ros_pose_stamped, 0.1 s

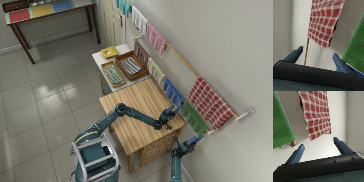R 675 -138 373, 64 0 77, -76 3 64, 98. L 679 105 390, 63 -1 77, 77 0 -63, 101. Base. Camera 65 -329 1510, 31 50 -81, 87 -49 3
right_pose: {position: {x: 0.6754, y: -0.1383, z: 0.3727}, orientation: {x: 0.240, y: 0.245, z: 0.655, w: 0.673}}
right_gripper: {position: 0.0979}
left_pose: {position: {x: 0.6786, y: 0.1053, z: 0.3897}, orientation: {x: -0.235, y: 0.242, z: -0.669, w: 0.663}}
left_gripper: {position: 0.1005}
base: {forward: 0.0000, left: 0.0000, turn_left: 0.000}

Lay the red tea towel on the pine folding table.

right_pose: {position: {x: 0.6755, y: -0.1382, z: 0.3725}, orientation: {x: 0.241, y: 0.247, z: 0.654, w: 0.673}}
right_gripper: {position: 0.1023}
left_pose: {position: {x: 0.6786, y: 0.1053, z: 0.3897}, orientation: {x: -0.236, y: 0.242, z: -0.669, w: 0.663}}
base: {forward: 0.0000, left: -0.0002, turn_left: 0.000}
